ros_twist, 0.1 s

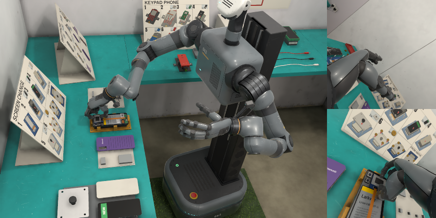R 628 -118 34, 0 0 -100, 93 -37 0, 9, tips 17 28 107, 25 64 109, 6 43 75, -13 40 66. L 392 318 380, 60 -79 10, -80 -60 -1, 96, tips 17 13 122, 29 -106 123, 6 -107 125, -18 -107 121. Base. Camera 855 1019 1164, -33 -66 -68, -92 39 7

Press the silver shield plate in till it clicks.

right_twist: {linear: {x: -0.001, y: 0.000, z: -0.009}, angular: {x: 0.00, y: 0.00, z: 0.09}}
right_gripper: {position: 0.006}
right_thumb: {thumb_x: 0.000, thumb_y: 0.014, thumb_z: 0.001}
right_index: {index_x: 0.000, index_y: 0.000, index_z: 0.000}
right_middle: {middle_x: 0.000, middle_y: 0.000, middle_z: 0.000}
right_ring: {ring_x: 0.000, ring_y: 0.000, ring_z: 0.000}
left_twist: {linear: {x: 0.000, y: 0.000, z: 0.000}, angular: {x: 0.00, y: 0.00, z: 0.00}}
left_gripper: {position: 0.096}
left_thumb: {thumb_x: 0.000, thumb_y: 0.000, thumb_z: 0.000}
left_index: {index_x: 0.000, index_y: 0.000, index_z: 0.000}
left_middle: {middle_x: 0.000, middle_y: 0.000, middle_z: 0.000}
left_ring: {ring_x: 0.000, ring_y: 0.000, ring_z: 0.000}
cmd_vel: {linear: {x: 0.000, y: 0.000}, angular: {z: 0.00}}
